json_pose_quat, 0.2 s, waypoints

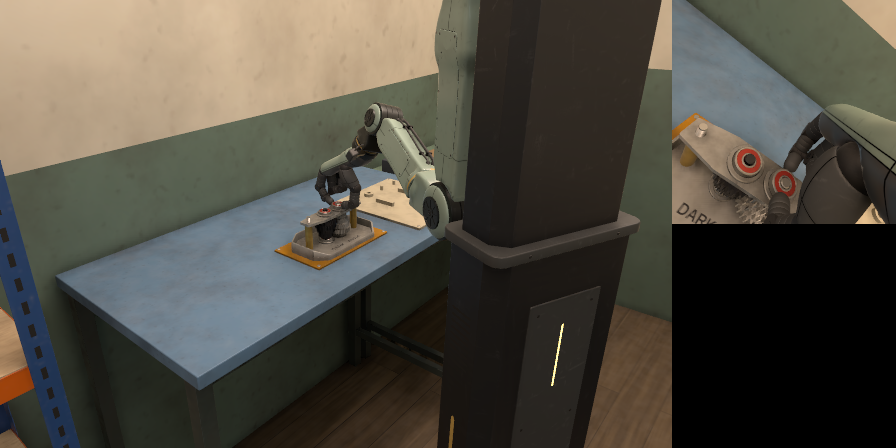R 510 28 81, 0 0 -100, 92 40 0, 16, tips 23 32 129, 23 79 131, 8 55 76, -13 51 67. Base. Camera -642 552 593, 83 -37 -40, -42 -91 -2
{"arm": {"position": [0.510, 0.028, 0.081], "rotation": [0.000, -0.548, -0.836, 0.000], "gripper": 0.016, "thumb": [0.023, 0.032, 0.129], "index": [0.023, 0.079, 0.131], "middle": [0.008, 0.055, 0.076], "ring": [-0.013, 0.051, 0.067]}, "base": [0.000, 0.000, 0.000]}

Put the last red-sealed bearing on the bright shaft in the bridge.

{"arm": {"position": [0.510, 0.028, 0.084], "gripper": 0.017, "thumb": [0.023, 0.031, 0.129], "index": [0.023, 0.079, 0.130], "middle": [0.008, 0.054, 0.076]}, "base": [0.000, 0.000, -0.001]}
